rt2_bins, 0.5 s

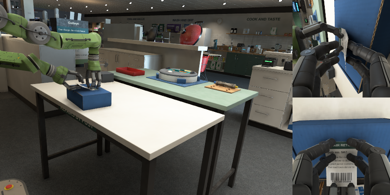R 596 -88 95, -2 0 -100, -1 -100 0, 21, tips 18 -18 147, 18 19 146, -18 19 146, -18 -20 147. L 516 -89 119, 89 0 -45, -45 0 -89, 14, tips 19 18 146, 18 -12 146, -18 -11 145, -18 17 146. Base. Camera 87 -1179 389, 62 73 -28, 78 -63 7

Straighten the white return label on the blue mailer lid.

0 128 128 128 128 128 128 199 128 126 128 128 128 128 128 128 128 128 129 127 113 128 128 128 128 128 228 128 128 128 128 127 128 128 127 129 128 129 128 128 128 128
